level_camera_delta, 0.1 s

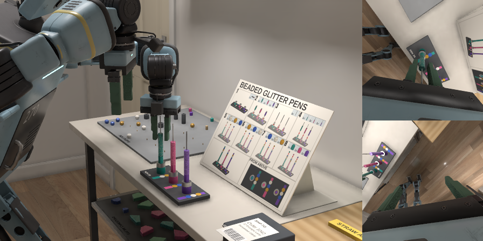R -132 320 1177, 0 100 0, -11 0 -99, 110. L -60 521 1530, 0 100 0, 97 0 -25, 25. Base. Camera 1454, 0 30 96, 100 0 0

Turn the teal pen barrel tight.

R500500500 L500500500500497500500
